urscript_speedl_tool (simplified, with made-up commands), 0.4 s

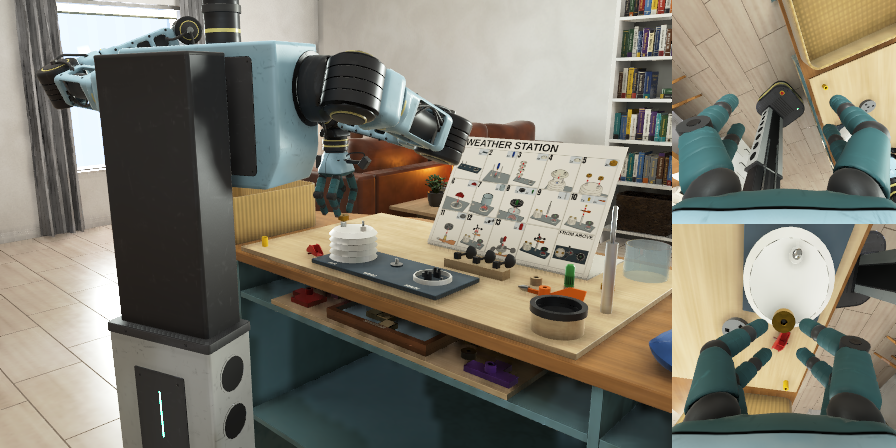R -3 297 1386, 0 100 0, -56 0 -83, 31, tips 18 -24 131, 19 24 131, -19 22 130, -19 -22 130. L -356 105 1517, 0 100 0, 94 0 33, 94, tips 19 55 131, 19 -55 131, -19 -55 131, -19 55 131. Base. Camera 1292, 0 23 97, 100 2 0

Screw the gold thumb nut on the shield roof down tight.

right: speedl(in_tool([0.015, 0.036, -0.001, 0.00, 0.00, -2.11]), a=5)
right: rq_move(183)
right: set_thumb([0.000, 0.000, 0.000])
right: set_index([0.000, 0.000, 0.000])
right: set_middle([0.000, 0.003, 0.002])
right: set_ring([0.000, -0.003, 0.002])
left: speedl(in_tool([0.000, 0.000, 0.000, 0.00, 0.00, 0.00]), a=5)
left: rq_move(39)
left: set_thumb([0.000, 0.000, 0.000])
left: set_index([0.000, 0.000, 0.000])
left: set_middle([0.000, 0.000, 0.000])
left: set_ring([0.000, 0.000, 0.000])
set_base([0.000, 0.000, 0.000])
